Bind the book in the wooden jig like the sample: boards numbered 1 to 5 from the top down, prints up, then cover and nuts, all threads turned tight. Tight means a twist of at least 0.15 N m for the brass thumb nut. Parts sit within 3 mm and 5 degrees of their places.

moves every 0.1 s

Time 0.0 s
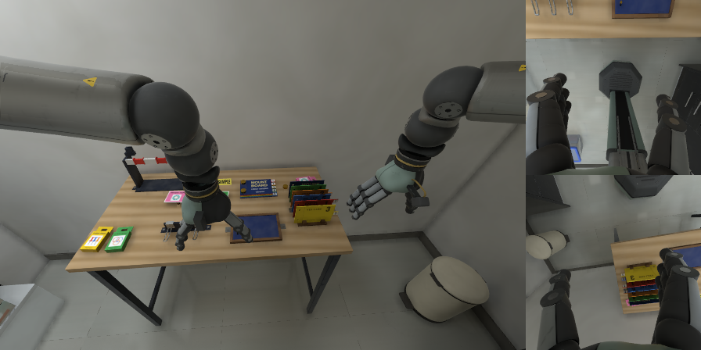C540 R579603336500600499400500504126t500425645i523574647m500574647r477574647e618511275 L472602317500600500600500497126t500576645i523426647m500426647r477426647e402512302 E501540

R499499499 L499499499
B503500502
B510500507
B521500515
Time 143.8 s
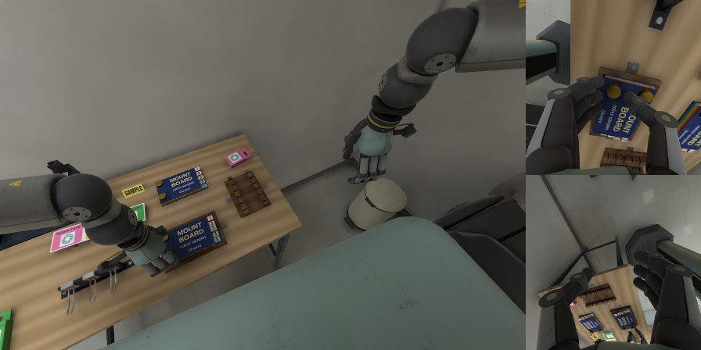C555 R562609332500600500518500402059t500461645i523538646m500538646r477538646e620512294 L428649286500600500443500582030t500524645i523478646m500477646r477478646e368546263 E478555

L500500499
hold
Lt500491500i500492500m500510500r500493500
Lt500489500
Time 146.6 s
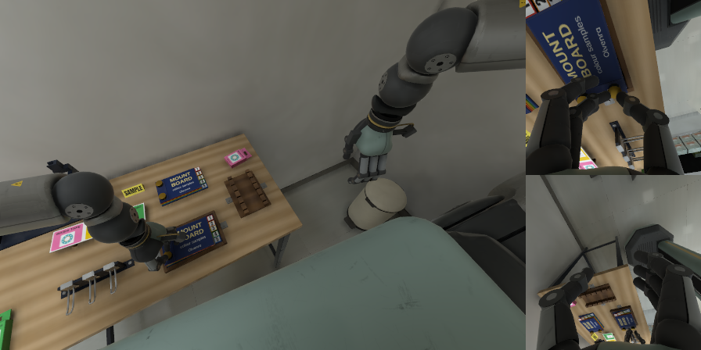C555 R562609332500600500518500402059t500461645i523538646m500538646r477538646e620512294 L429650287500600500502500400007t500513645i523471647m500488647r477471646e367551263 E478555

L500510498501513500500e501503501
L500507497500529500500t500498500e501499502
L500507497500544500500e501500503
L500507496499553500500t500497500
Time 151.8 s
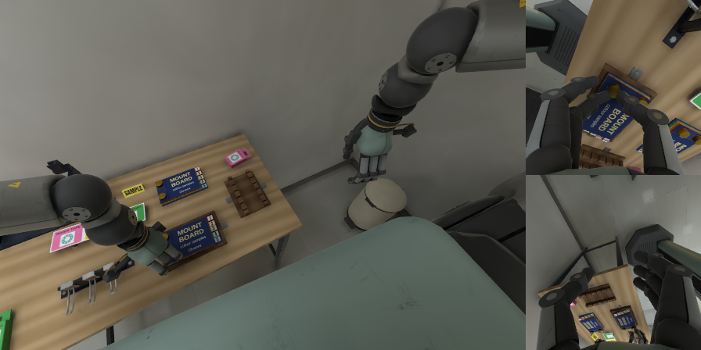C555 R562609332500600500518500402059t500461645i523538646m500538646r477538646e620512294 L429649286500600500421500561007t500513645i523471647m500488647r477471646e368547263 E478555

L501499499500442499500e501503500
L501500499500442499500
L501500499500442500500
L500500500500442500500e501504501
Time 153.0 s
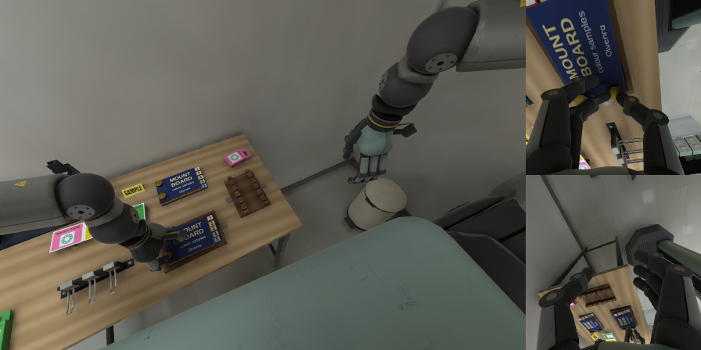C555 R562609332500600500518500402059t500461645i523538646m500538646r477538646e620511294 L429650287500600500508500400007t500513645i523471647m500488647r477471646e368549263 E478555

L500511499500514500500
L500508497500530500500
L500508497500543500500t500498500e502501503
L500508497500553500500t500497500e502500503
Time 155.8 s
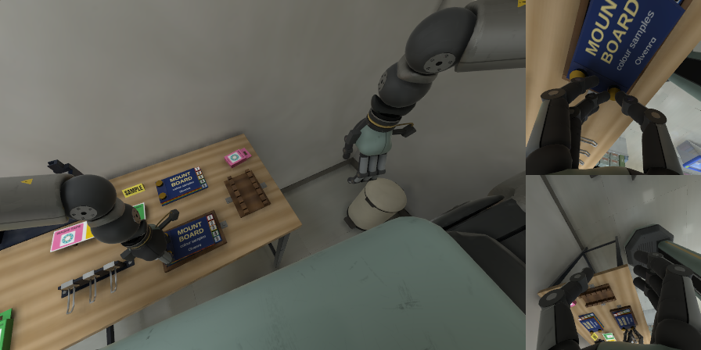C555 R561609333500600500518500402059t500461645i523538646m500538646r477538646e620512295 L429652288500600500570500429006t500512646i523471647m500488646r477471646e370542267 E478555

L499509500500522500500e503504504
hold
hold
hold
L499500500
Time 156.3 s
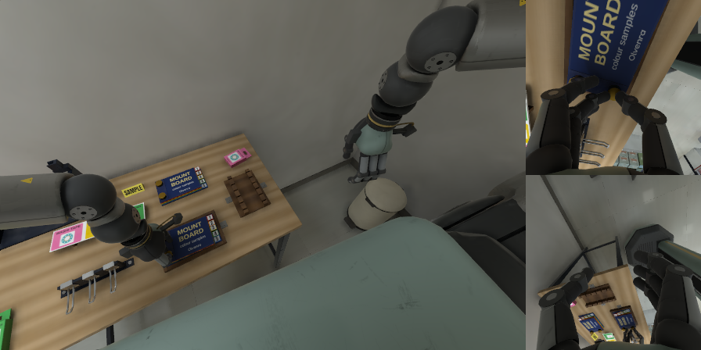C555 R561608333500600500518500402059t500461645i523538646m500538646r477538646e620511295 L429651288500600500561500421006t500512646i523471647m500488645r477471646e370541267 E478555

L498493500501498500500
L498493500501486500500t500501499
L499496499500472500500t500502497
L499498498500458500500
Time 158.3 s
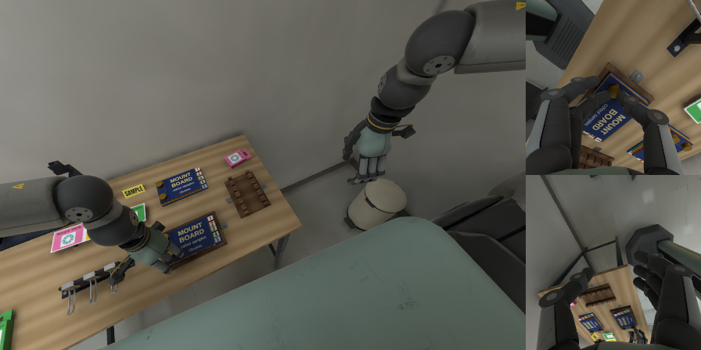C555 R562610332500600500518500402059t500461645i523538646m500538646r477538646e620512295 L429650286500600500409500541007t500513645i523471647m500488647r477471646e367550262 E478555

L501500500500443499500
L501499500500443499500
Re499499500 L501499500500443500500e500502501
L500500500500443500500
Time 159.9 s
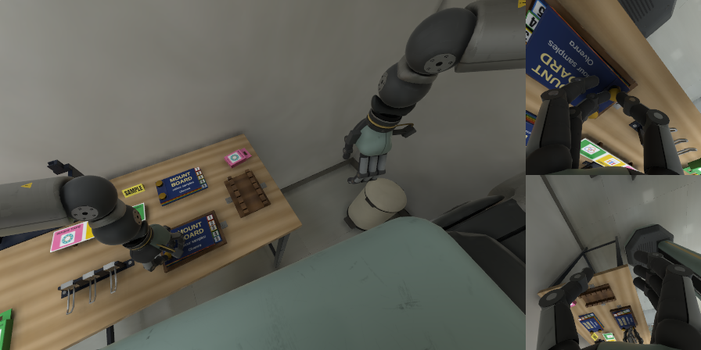C555 R561609332500600500518500402059t500461645i523538646m500538646r477538646e620512295 L429652288500600500451501413007t500513645i523471647m500488646r477471646e368550264 E478555

L499507497500559500500e503497504
L499507498500558500500t500499502e501504502
L499507498500558500500e498507498
L498508498500558500500e500505500
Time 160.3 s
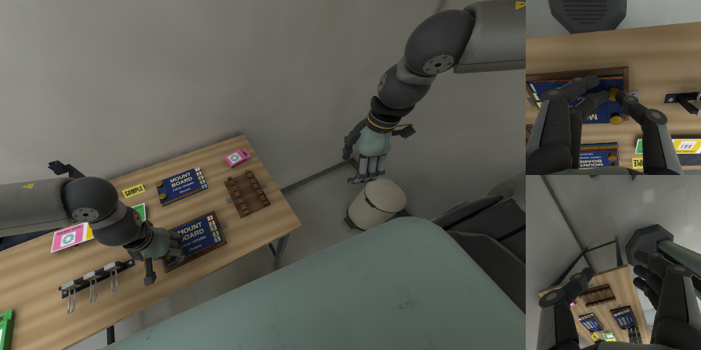C555 R561609333500600500518500402059t500461645i523538646m500538646r477538646e620512295 L429652287500600500402500481007t500512645i523471647m500487647r477471646e368549264 E478555

L498508498500559500500t500502499e501503501
L498508498500558500500t500504499m500501500e501501501
L498508498500558500500t500505499e501498502
L497507499500559500500t500505500
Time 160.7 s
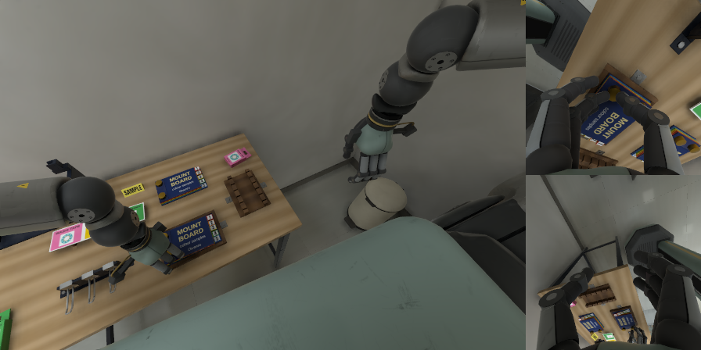C555 R561609333500600500518500402059t500461645i523538646m500538646r477538646e620511295 L428652287500600500422500562008t500513644i523471647m500487646r477471646e368546265 E478555

L497507499500559500500t500505501
L497506500500558501500t500503503
L497506501500558501500e502497504
L497506501500559501500e501496503
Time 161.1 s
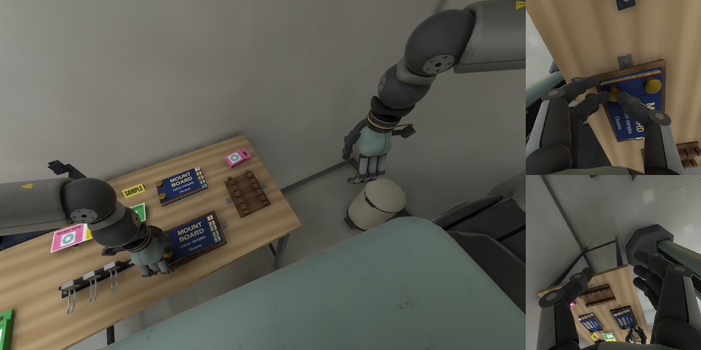C555 R561609332500600500518500402059t500461645i523538646m500538646r477538646e620512295 L428653287501600500498500600009t500514644i523471647m500488645r477471646e369545265 E478555

L497506501501558500500t500499501e502497502
L497507501500559500500t500499502
L498507501500558501500t500499502
L498507501501558501500
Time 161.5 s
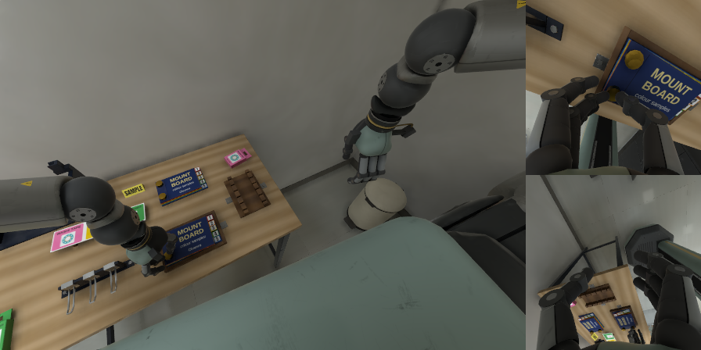C555 R561609333500600500518500402059t500461645i523538646m500538646r477538646e620512295 L428652288501600500575500566008t500512645i523471647m500487646r477471646e370543266 E478555

L498507500500558500500
L498507500500558500500t500502502
L498507500500559501500
L498507500500558501500
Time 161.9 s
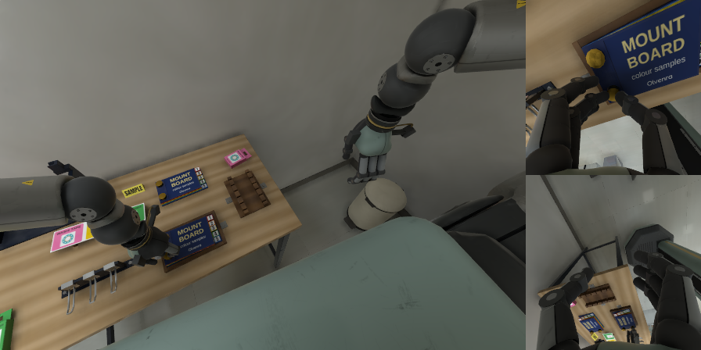C555 R561609333500600500518500402059t500461645i523538646m500538646r477538646e620512295 L428652288501600500600499497008t500512645i523471647m500487646r477471646e370541267 E478555

L498508500500557501500
L498508500500549500500
L498508500500537500500t500502499
L498508500501522500500t500502498
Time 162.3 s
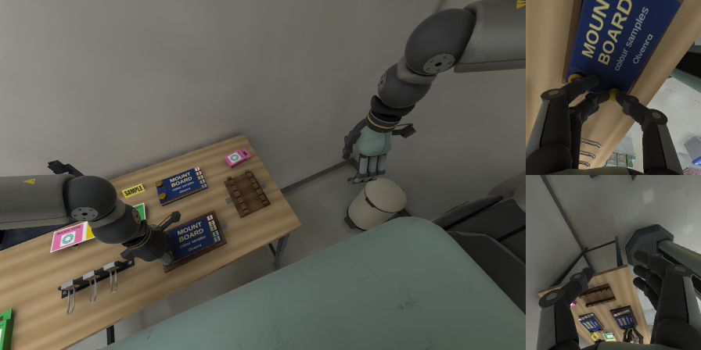C555 R561609333500600500518500402059t500461645i523538646m500538646r477538646e619512295 L428652288501600500565499424008t500513645i523471647m500487646r477471646e371540268 E478555

hold
hold
Lt500498500
L499505498t500496502
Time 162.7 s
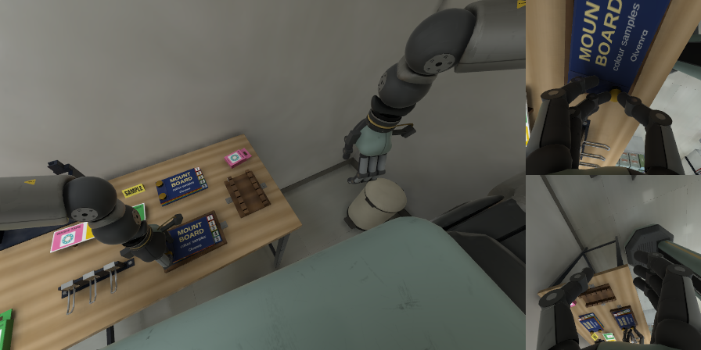C555 R561609332500600500518500402059t500461645i523538646m500538646r477538646e620512295 L429653288501600501560500420008t500515643i523471647m500489645r477471646e371540267 E478555

L499498499
L498491500500498501500
L498492500500486501500t500499500e501492500
L500495498500472500500t500499499e501496500
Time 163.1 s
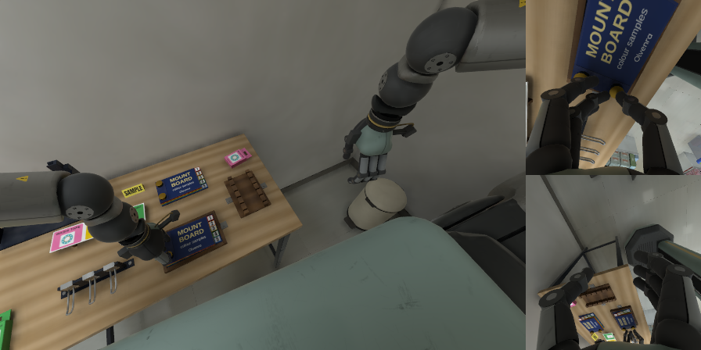C555 R562609332500600500518500402059t500461645i523538646m500538646r477538646e620511294 L428650288500600500572500430007t500512645i523471647m500487647r477471646e372538267 E478555

L500498497500458499500e498503497
L499499498500448499500
L499500498500444500500
L499500498500443500500e500504500
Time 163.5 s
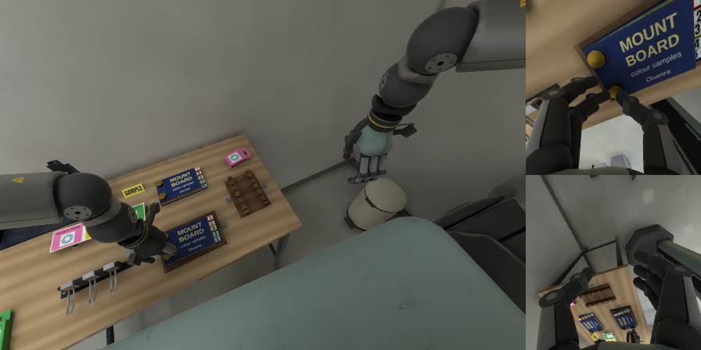C555 R562609332500600500518500402059t500461645i523538646m500538646r477538646e620512294 L428649287501600500600499501007t500512645i523471647m500487647r477471646e370540265 E478555

L499500498500443500500
L499500498500443500500
L499500498500443500500
L500500498501443500500e500504500
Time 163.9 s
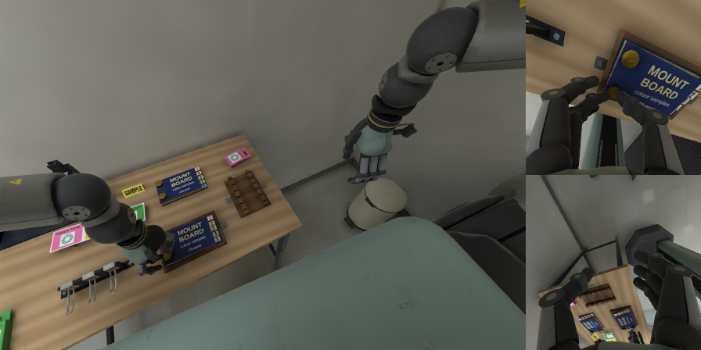C555 R562609332500600500518500402059t500461645i523538646m500538646r477538646e620512294 L428650287500600500565500576007t500512645i523471647m500487647r477471646e369542264 E478555

L500500497500443500500
L501500498500443499500
L501500498500444499500e500505499
L500499498500444500500
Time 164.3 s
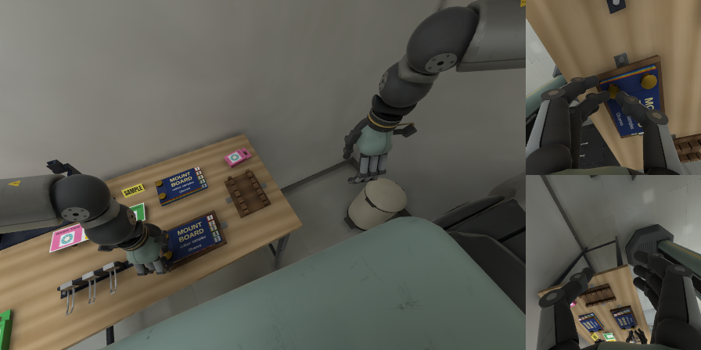C555 R562608332500600500518500402059t500461645i523538646m500538646r477538646e620511294 L428649287501600500484500599007t500512645i523471647m500487647r477471646e368543263 E478555

L501499498500443500500
L501500498500443500500e500503501
L501500499500443500500
L501500500500443500500
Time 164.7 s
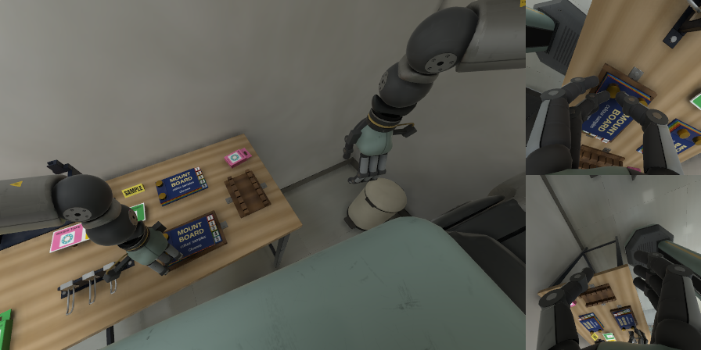C555 R562609332500600500518500402059t500461645i523538646m500538646r477538646e620512294 L429650286500600500415500552007t500512645i523471647m500487647r477471646e368545264 E478555

L501500499500443499500e498504498
L501499499500443499500
L501500500500443500500
L501500500500444500500e502504502
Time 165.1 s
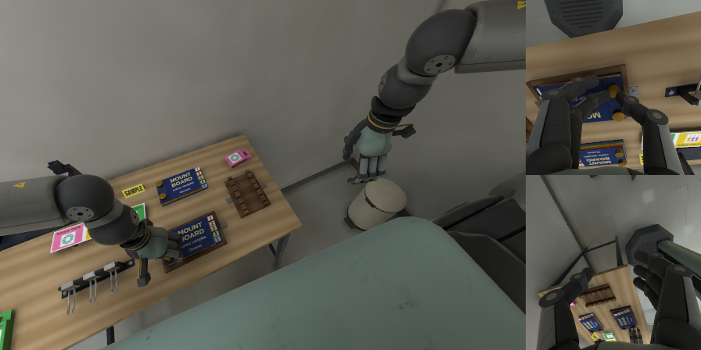C555 R562609332500600500518500402059t500461645i523538646m500538646r477538646e620512295 L429650287500600500405500469007t500512645i523471647m500487647r477471646e368548263 E478555

L501499500500443500500
L500499500500443500500
L499499500500443499500e499503498
L500500500500445499500
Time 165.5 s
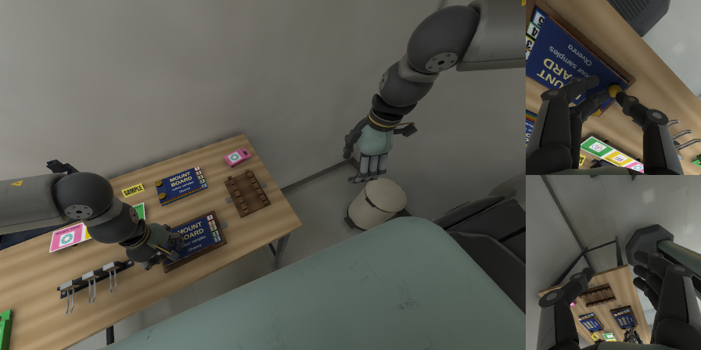C555 R562609332500600500518500402059t500461645i523538646m500538646r477538646e620512294 L429650287501600500461500408007t500512645i523471647m500487647r477471646e368549263 E478555

L500500500500453500500
L499502499500464500500
L499509499500479500500e501505502
L500515499501495500500
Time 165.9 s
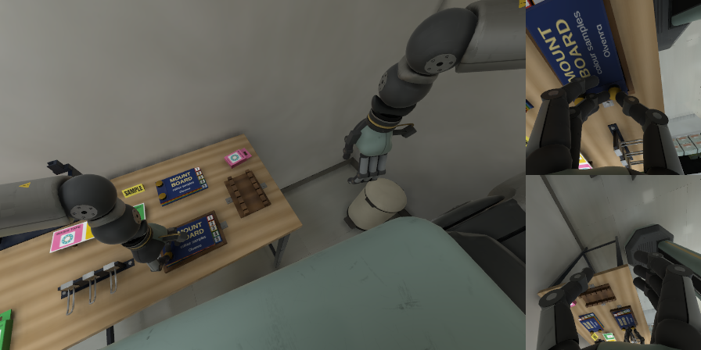C555 R562609332500600500518500402059t500461645i523538646m500538646r477538646e620512295 L429652287500600500505500400007t500512644i523471647m500487647r477471646e368551263 E478555

L500511499501515500500t500501500
L500511500501532500500
L500511500500546500500
L500511500500556500500t500501501e501502502
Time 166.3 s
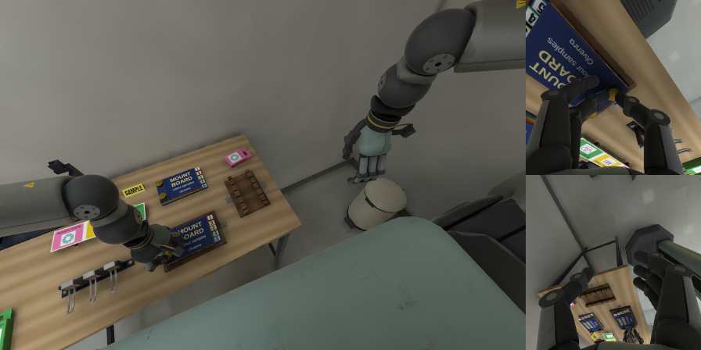C555 R561609333500600500518500402059t500461645i523538646m500538646r477538646e620512296 L429652288500600499454499411007t500512643i523471647m500487646r477471646e368551265 E478555

L499511499501559500500e501500502
L499511498501561499500e501501502
L499510498501560499500e500502500
L499510499501560499500e500502500
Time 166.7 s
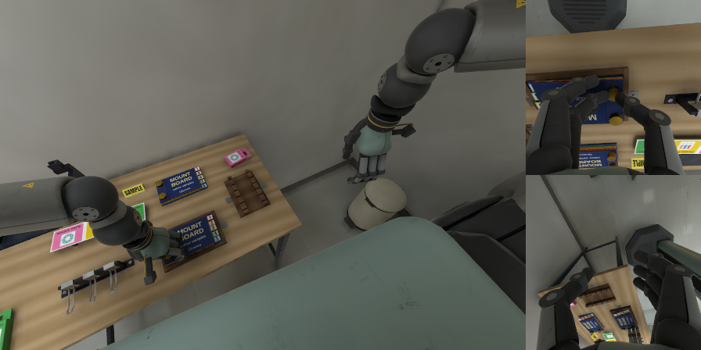C555 R561609333500600500518500402059t500461645i523538646m500538646r477538646e619512296 L429652287500600500402500481008t500512642i523471647m500487646r477471646e368548265 E478555

L498511499500560499500e500503500
L498511499500560500500e501501502
L498511499500560500500
L498511499500560500500
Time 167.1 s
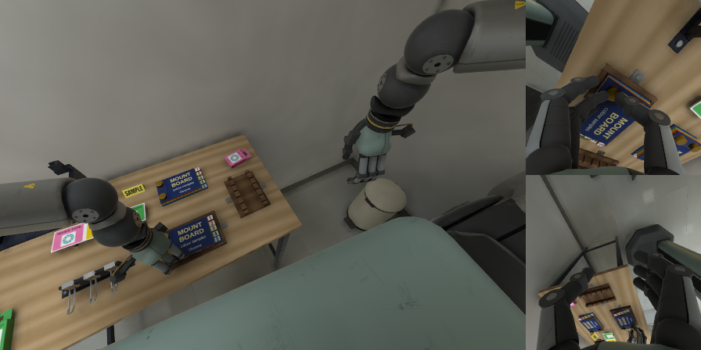C555 R561610333500600500518500402059t500461645i523538646m500538646r477538646e619512296 L428653287500600501424499565008t500511642i523471647m500485646r477471646e368547265 E478555

L498511499500561500500t500501501
L498512499499560500500e502502503
L498512499499560500500e502498504
L497512499499560500500
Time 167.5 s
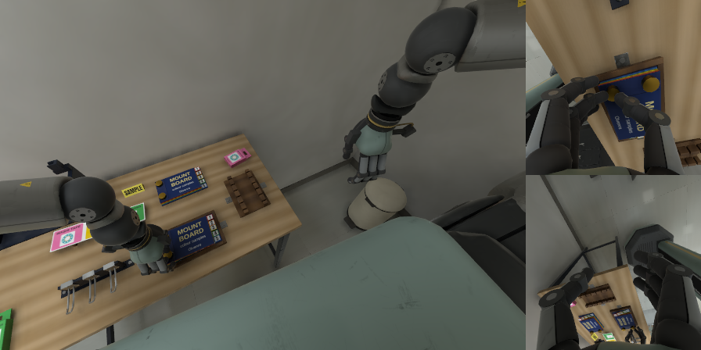C555 R561609333500600500518500402059t500461645i523538646m500538646r477538646e619512295 L428653288501600501502499600008t500511641i523471647m500485646r477471646e369545266 E478555

L497512499500561501500t500501501
L497512498500559501500
L497512499500550501500
L497511499499541500500e498511499
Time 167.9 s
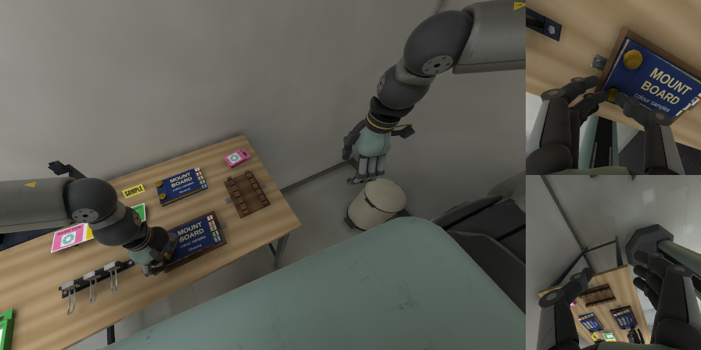C555 R561610333500600500518500402059t500461645i523538646m500538646r477538646e619512296 L428653288500600501573499568008t500511641i523471647m500485646r477471646e369543267 E478555

L496502499499524500500e498509497
L497493498500507500500e498499496
L499491498500489500500e499495498
L500493497500473500500e500496499
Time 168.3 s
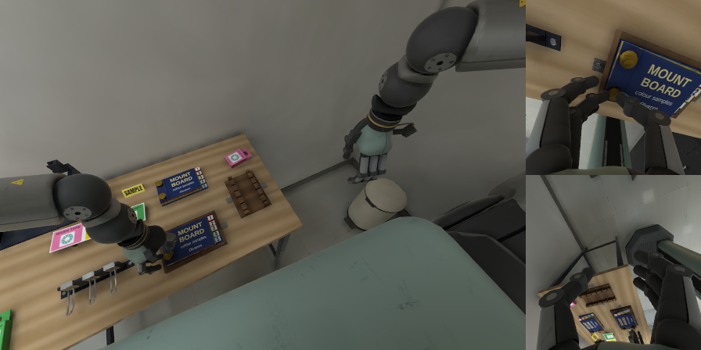C555 R562609332500600500518500402059t500461645i523538646m500538646r477538646e621512294 L428650287501600500573499569007t500512642i523471647m500487647r477471646e369543264 E478555

L501497496500459500500
L501498497500450500500
L500499498500446500500
L500500499500449500500e499502500
